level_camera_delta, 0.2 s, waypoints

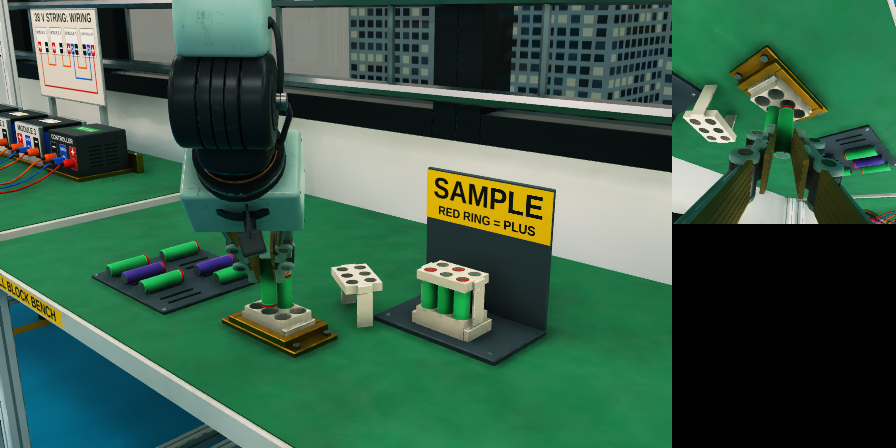R -96 322 890, 1 71 71, -100 0 1, 20. Camera 1231, -1 29 96, 100 2 0

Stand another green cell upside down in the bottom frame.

R500505500500500500495
